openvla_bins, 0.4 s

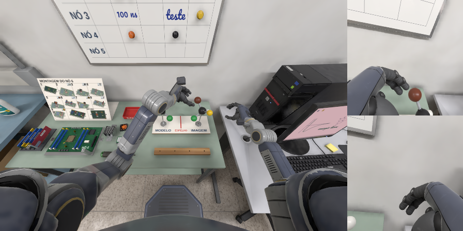R 326 -21 689, -35 1 94, 33 -94 13, 41, tips 15 19 124, 24 75 126, 6 74 126, -10 40 66, -21 39 60. L 81 -83 571, 75 28 60, 19 77 -60, 61, tips 15 -9 124, 24 -85 125, 6 -85 126, -10 -40 66, -21 -39 59. Base. Head 0 53. Camera 1512, 0 -61 -80

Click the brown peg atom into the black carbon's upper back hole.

128 128 128 128 128 128 108 128 128 128 128 128 128 128 128 128 128 128 128 128 128 128 129 128 128 128 128 128 161 128 128 128 128 128 128 128 128 128 128 128 128 128 128 128 128 128 128 128 128
